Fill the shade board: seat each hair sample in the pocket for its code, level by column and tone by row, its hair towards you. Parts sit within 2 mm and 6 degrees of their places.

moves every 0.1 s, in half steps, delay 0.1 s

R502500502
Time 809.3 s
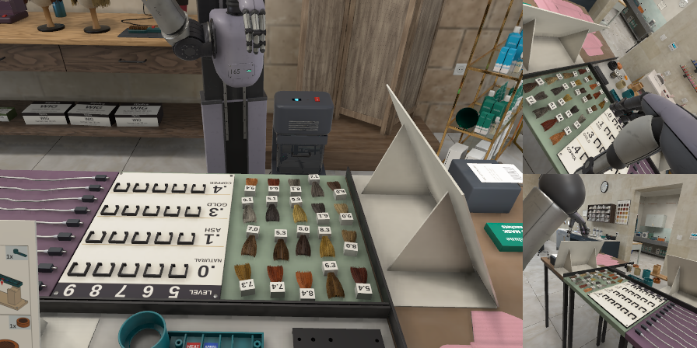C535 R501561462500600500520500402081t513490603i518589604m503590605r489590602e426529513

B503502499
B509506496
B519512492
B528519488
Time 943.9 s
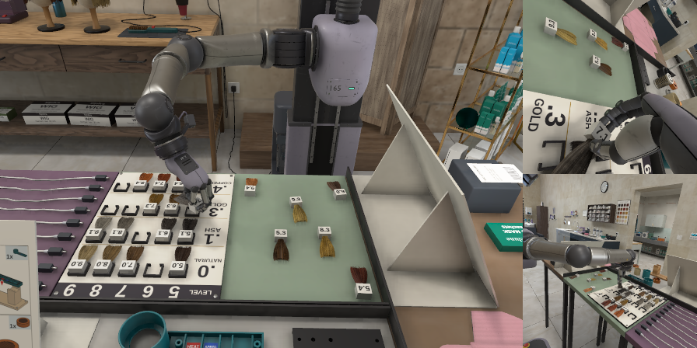C535 R467625398494599509567511426019t513523605i520554605m506554605r492535549e457574483

R380508448500606502500
R389518457500598500500
R403526467498584502500
R426530478498564502500
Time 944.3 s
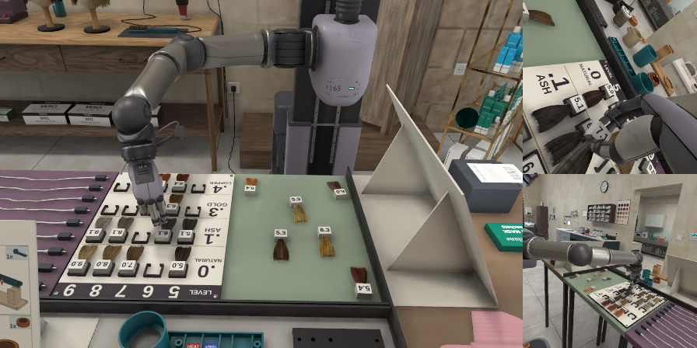C535 R449628391499599512520511403019t513523605i520554605m506554605r492535549e458574480

R450528487498544502500
R473518494
R488510498
R496502501
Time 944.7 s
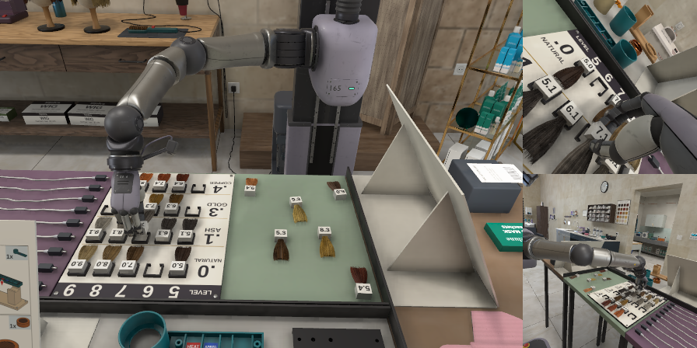C535 R443631389501599511501511401019t513523605i520554605m506554605r492535549e459574478

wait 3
R502498502500502500500
R502502502500500502500
R504512501501500504500
R504520501
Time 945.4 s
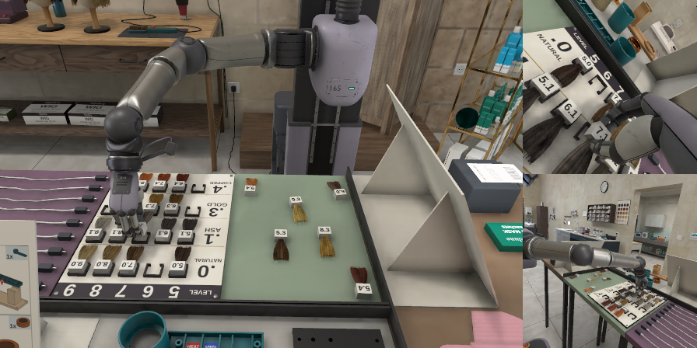C535 R442632389500599511501511401019t513523605i520554605m506554605r492535549e459574478

R504524501
R502520502
R502516502
R502510502t500503499i500499500m500498499
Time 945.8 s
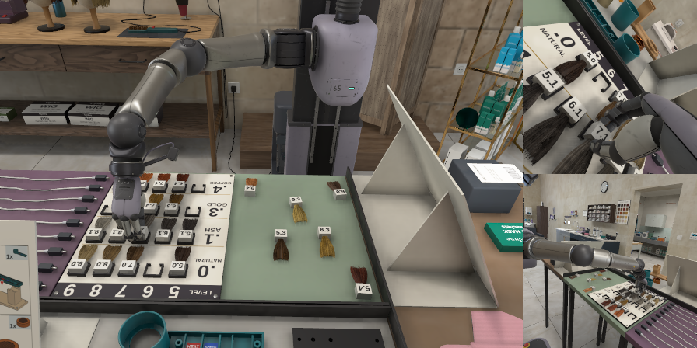C535 R443635389499599511501511401019t513523605i520554605m506554605r492535549e459575478

R502508502t501500500i500501500m500499500
Rt500498500i500502500m500502500
Rt500497500i500503500m500503500
Rt500496500i500504500m500504500
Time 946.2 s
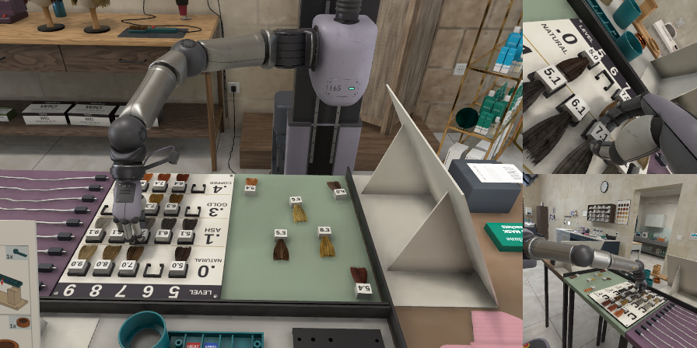C535 R443637389499599511501511401022t513521605i520556605m506555606r492535549e459576478

Rt500495500i500504500m500506500r500500502
Ri500503500r500499504
Rt500498500i500502500r500499504
Rt500501500r500499504
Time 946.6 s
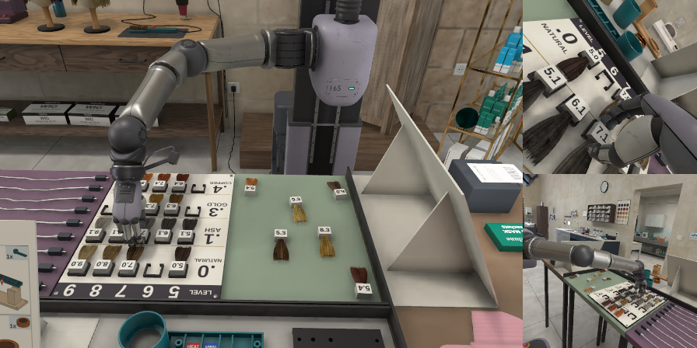C535 R443637389499599511501511401031t513516605i520560605m506561606r492534552e459576478

hold
hold
Rr500500501
R502496502
hold
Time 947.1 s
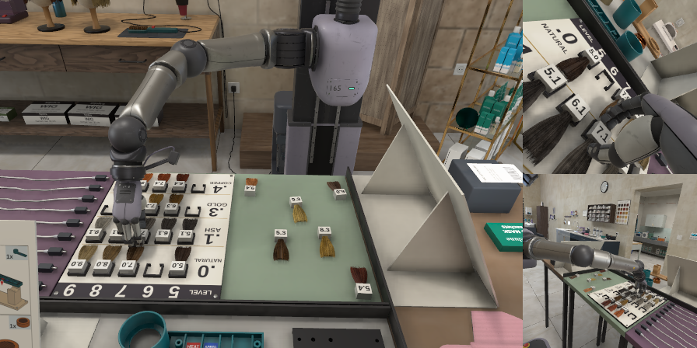C535 R443637389499599511501511401031t513518605i520561605m506561606r492534555e459576478

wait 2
R502488502
R504478501500498502500t500498500i500502500m500501500
R514460502500494500500e495498509
R533446502500486500500e495492511
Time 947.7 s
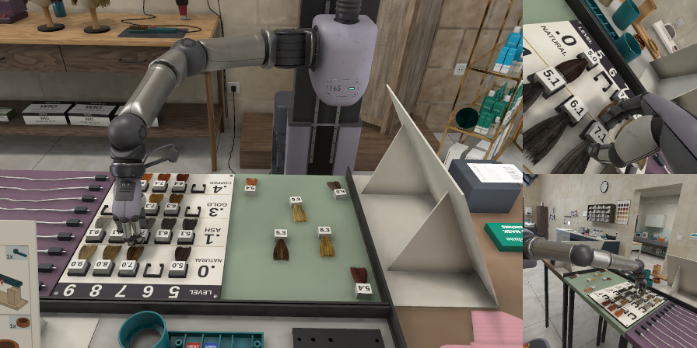C535 R443634389498599511502511401033t513517605i520562605m506562606r492534555e459575478

R563440501498474500500
R595444499498460500500
R631460500496444499500
R660476502496432499500
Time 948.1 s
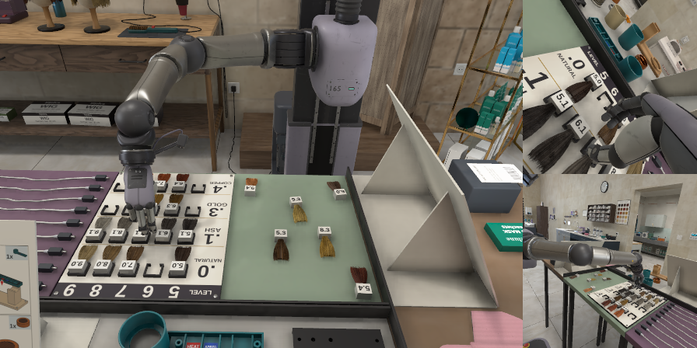C535 R454626389497599510519510402034t513516605i520563605m506562606r492534555e458573480

R678488505495424497500
R687494508495420497500e509504481
R689496512495416497500
R690500516495414495500
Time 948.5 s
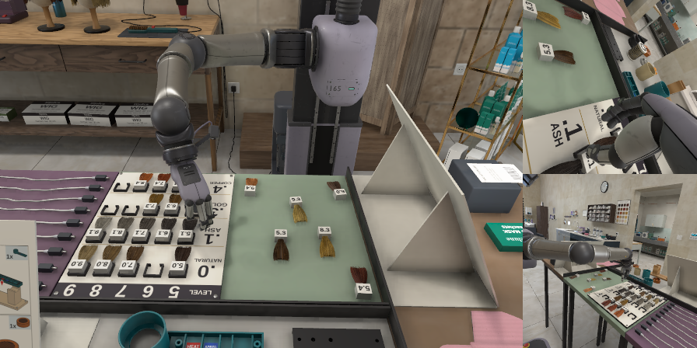C535 R481625389495600506556508417034t513516605i520563605m506562606r492534555e460573478

R690498518495414495500
R689500520497412492500
R689504522497412492500
R683512523499410492500e560516421
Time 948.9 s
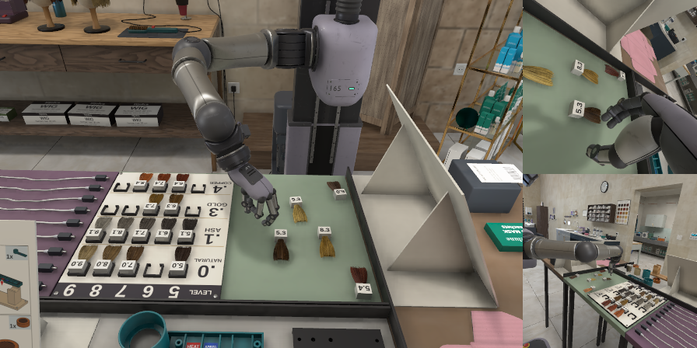C535 R510625392496600501587504451034t513516605i520563605m506562606r492534555e465573469

R667526523499418494500
R646538520499426494500
R611542517499444494500
R579538513499460496500
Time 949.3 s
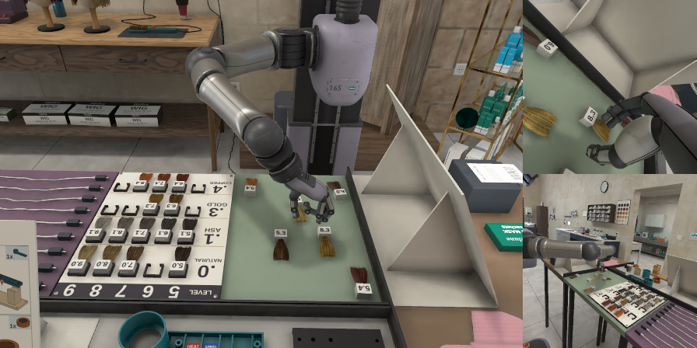C535 R533630395499600500599501489034t513516605i520563605m506562606r492534555e475576458

R546524510
hold
hold
R504500501500498500500
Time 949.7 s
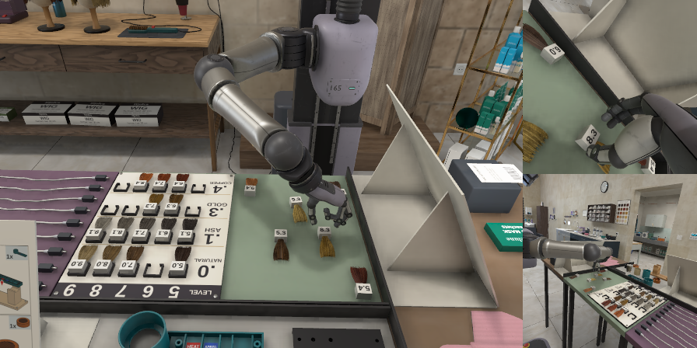C535 R539633396500600500600500499034t513516605i520563605m506562606r492534555e478577455

R502500502
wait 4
R502514500
R502528500
R502536500
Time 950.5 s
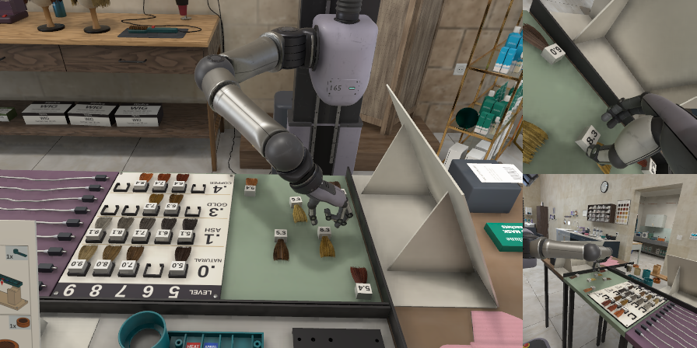C535 R539634396500600500600500500034t513516605i520563605m506562606r492534555e478578455

R502532502t500506500i500496500m500495500
R502522502t500507500i500495500m500494500
R502512502i500495500m500494500
Rt500506500i500495500m500494500
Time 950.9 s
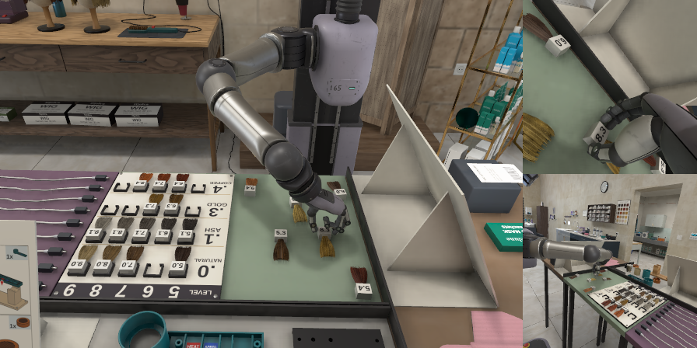C535 R539639395500600500600500500025t513521605i520559605m506558606r492534555e479580455

Rt500500499i500495500m500499500
Rt500503499i500499500m499498499
Rt500507498i500499499m499497498r500500498
Rt501508498
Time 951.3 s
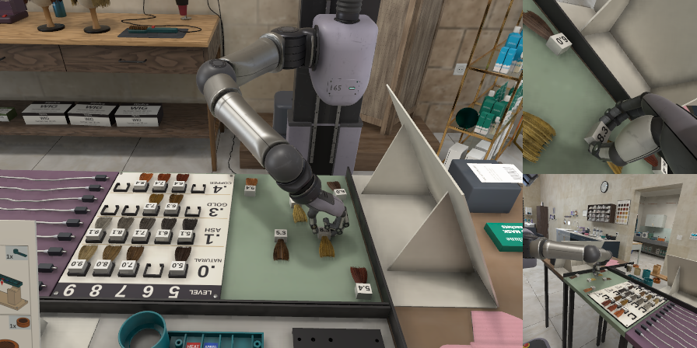C535 R539639395500600500600500500023t513521605i520557605m505556605r492534555e479580455

R502500502i500498499r500500497
Rm500496499
Rt500506499r500500498
R502500502
Rr500501498
hold
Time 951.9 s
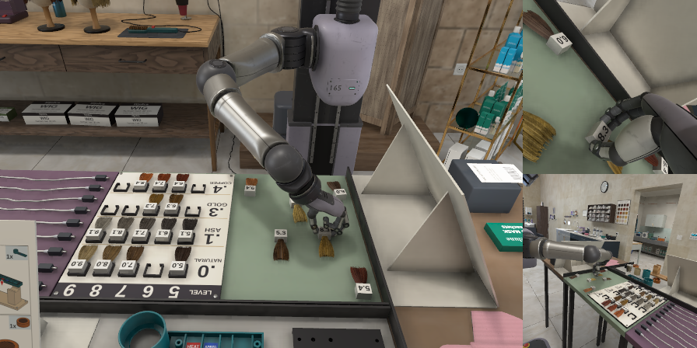C535 R539639395500600500600500500022t513522604i520557605m505556605r492535550e479580455

hold
R502490502
R502476502
R502456500500502500500
R498436498500506500500
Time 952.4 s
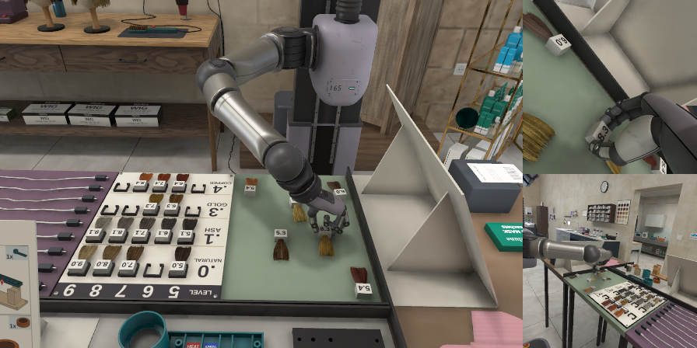C535 R539637395500600500600500500023t513522604i520557605m505556605r492535550e478579455

R491430491500520500500e486474512
R479430481500536500500
R459448467500558500500
R439466456500578500500
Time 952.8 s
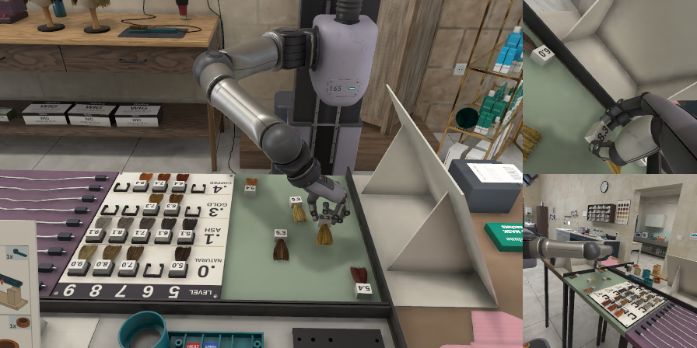C535 R536627393500600500599500485023t513522604i520557605m505556605r492535550e476575457

R418482447500596500500
R399492445498606500500e461476542
R384494448498612500500e462478544
R370496454498614500500
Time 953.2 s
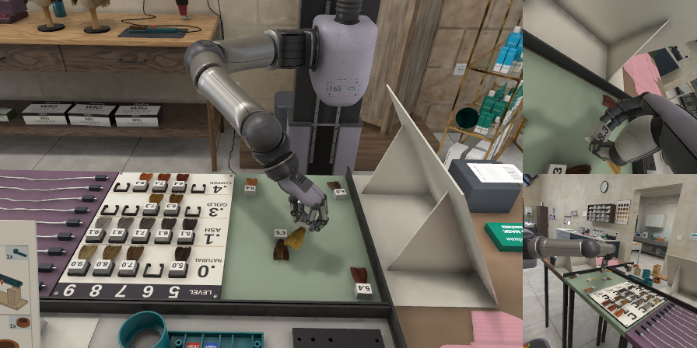C535 R522626385499600501578501437023t513522604i520557605m505556605r492535550e470571463

R358496463498616498500
R349498473498616498500
R341498486498616498500e472482542
R336498499500616500500e474490542
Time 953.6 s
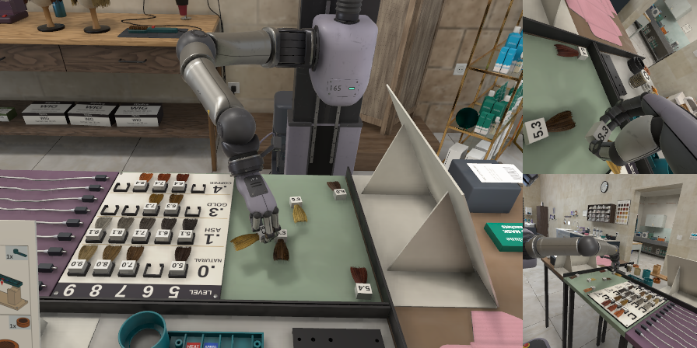C535 R500625380500600501529501404023t513522604i520557605m505556605r492535550e466567470

R332498513500618500500e474496542
R330496528500618500500e474502542
R330496542500618502500
R332498556500618502500
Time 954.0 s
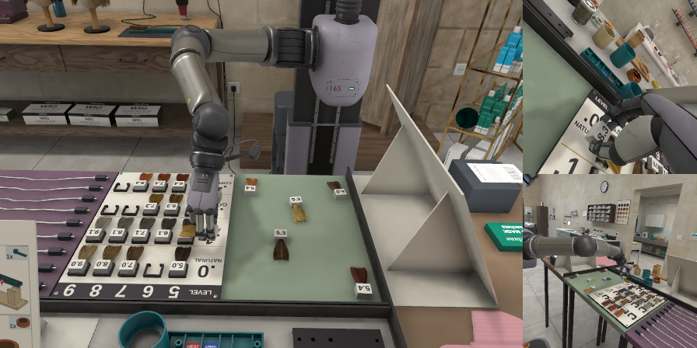C535 R474625382500600501469501405023t513522604i520557605m505556605r492535550e461567476

R338498571500618502500
R344498584500618502500
R354502595500616502500
R367508601500614502500
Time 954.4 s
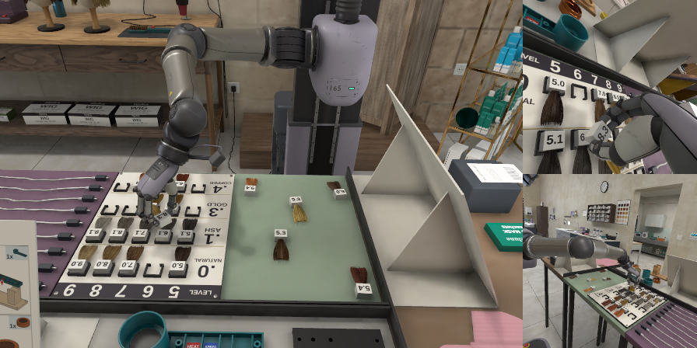C535 R450625393501600501420501440023t513522604i520557605m505556605r492535550e458567482

R387520601500604502500
R410530591500592500500e489522520
R438534573502570500500
R459530552502548500500
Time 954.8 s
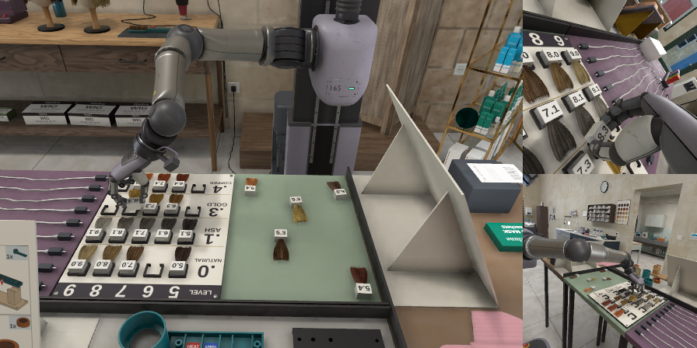C535 R434629407501600500401501486022t513522604i520557605m505556605r492535550e456570486

R478520531502528502500
hold
hold
hold
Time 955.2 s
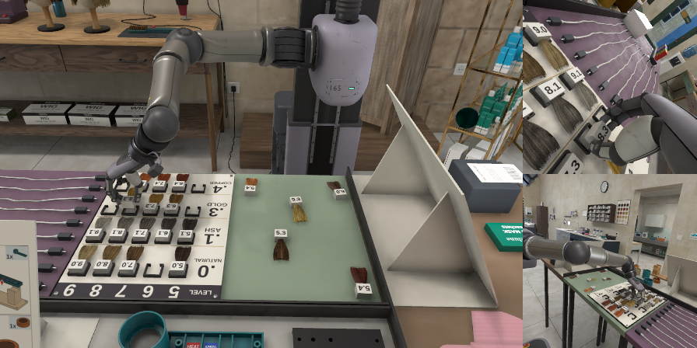C535 R431632411500600501400500498022t513522604i520557605m505556605r492535550e456571486

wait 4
R502496500
hold
hold
R502506500502500500500
R502516500
R502522500
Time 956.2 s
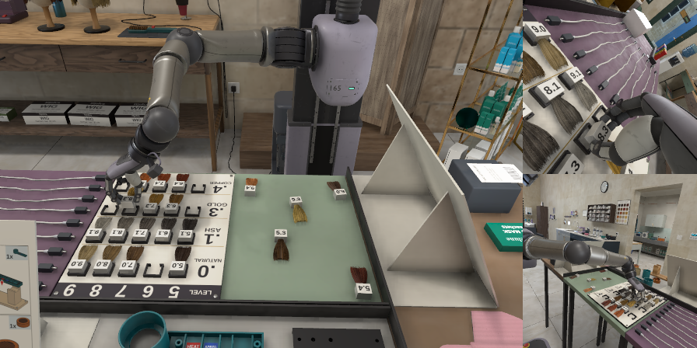C535 R431633411500600501400500498022t513522604i520557605m505556605r492535550e457571485

R502522500
R502518502
R502514502t499505499i499498500m500497499
R502510502t500502500i500499500m500499500
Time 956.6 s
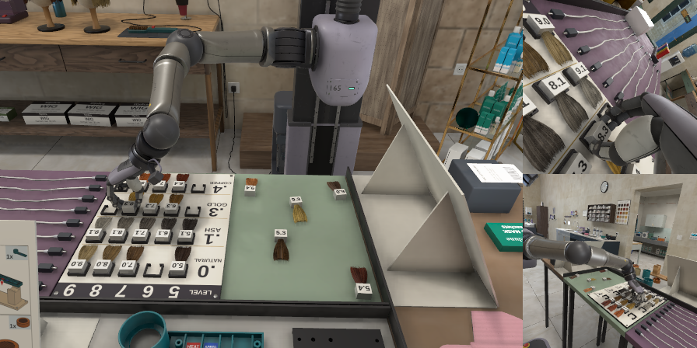C535 R431636411500600502400500498023t512522604i520557605m505556605r492535550e457571484

Rt500499500i500501500m500501500
Rt501498500i500502500m500502500
Rt500497500i500504500m500504500
Rt500496500i500504500m500504500
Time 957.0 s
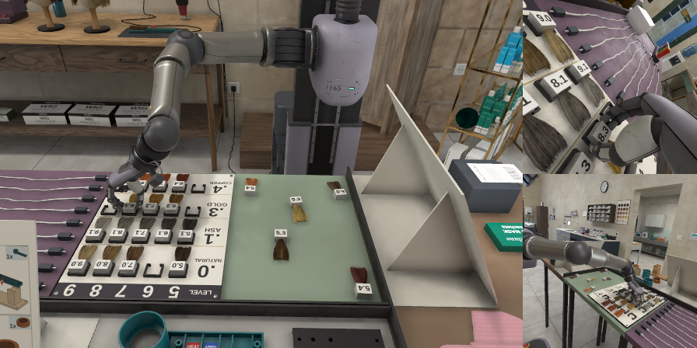C535 R431637411500600502400501498027t513519605i520559605m505559606r492535550e457572484

Rm500504500r500500502
Rr500499503
Rr500499504
hold
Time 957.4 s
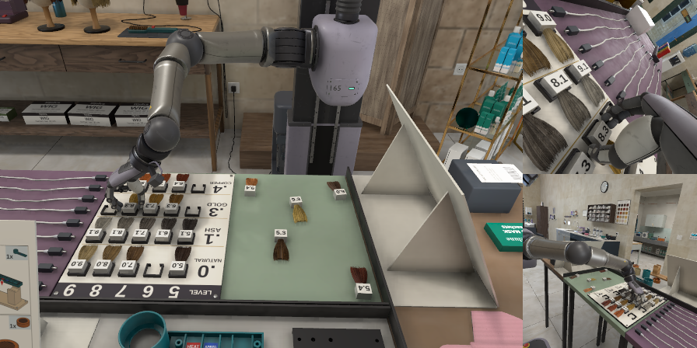C535 R431637411500600502400501498033t512516605i520562605m505563606r492534553e457572484

R502490500r500500502
R504478501
R515460504r500500501
R530448510500502500500
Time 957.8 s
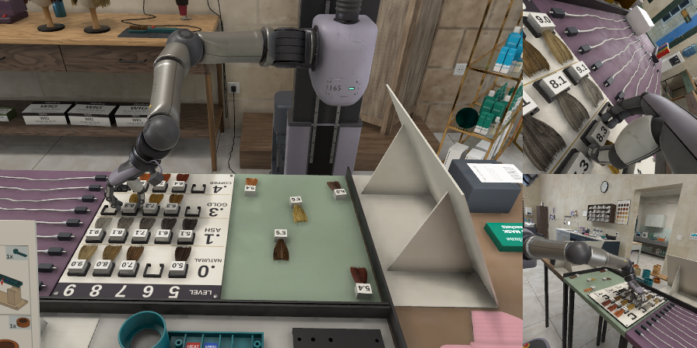C535 R431635411500600502400501498033t512516605i520562605m505563606r492534555e457571485

R561444520
R593448529500504500500
R629462541500504500500
R656476547500504500500
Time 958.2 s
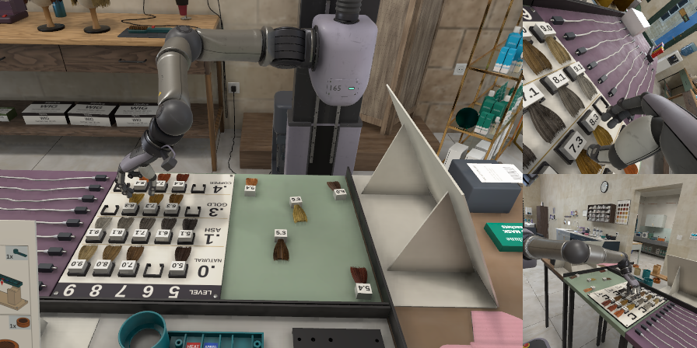C535 R443627414501600502400501500034t512516605i520562605m505563606r492534555e456570488

R675490554498506500500
R684496557e509490479
R688502559500506500500e518486457
R684510559500506500500
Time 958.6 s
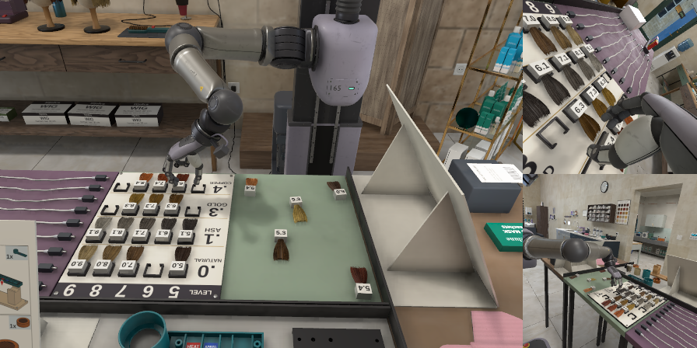C535 R469626422500600500400500502034t512516605i520562605m505563606r492534555e456568486

R669524555500506500500
R648536548
R612538537500504500500e543474431
R581536527
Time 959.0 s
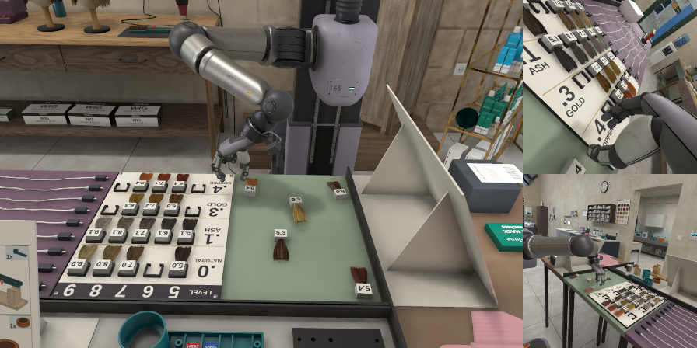C535 R492630429500600500400500505034t512516605i520562605m505563606r492534555e462565475

R547524516
hold
hold
hold
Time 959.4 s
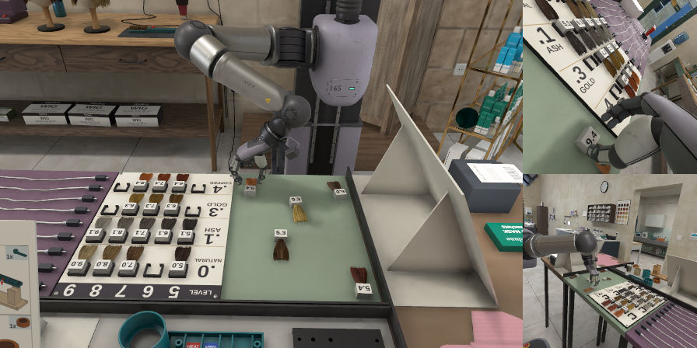C535 R498633431500600500400500506034t512516605i520562605m505563606r492534555e465563471

hold
R502514502
R502528502
R502536502
R502532502500502500500t500505500i500496500m500495500
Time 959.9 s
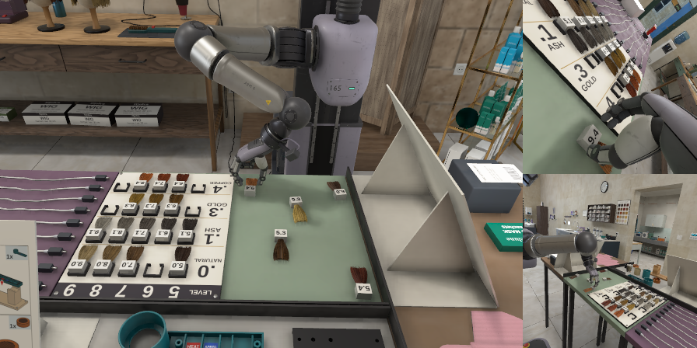C535 R498636431500600500400500506034t512516605i520562605m505563606r492534555e466564470

R502522502m500494500
R502512502t500505500i500495500m500494500
R502506500500500500500t500505500i500496500m500494500
Rt500500499i500496500m500499499
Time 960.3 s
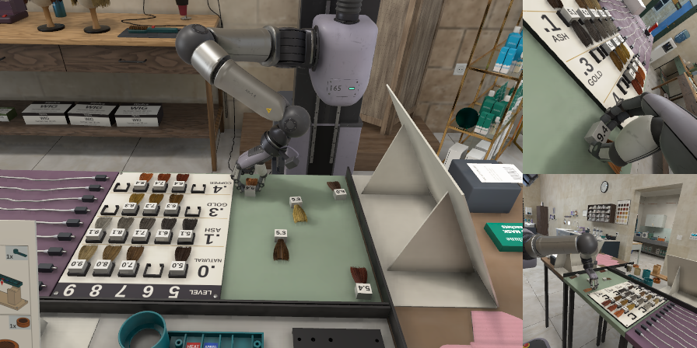C535 R498639431500600500400500506024t513521605i520558605m505557606r492534555e466565469

Rt500502499i499500500m500498499
Rt501506499i499499500m500497499r500500499
Rt501508499r500500497
Rt501507499i500498499m500497499
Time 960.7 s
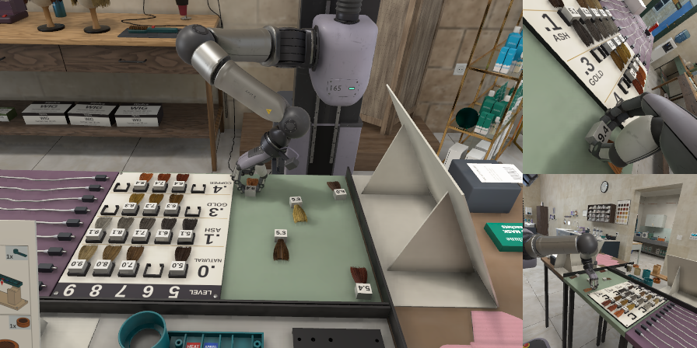C535 R498639431500600500400500506023t513521604i519557606m505556606r492534554e466565469

R502496502
R502488502t500505499r500500498
R500474502r500500498
R498454500
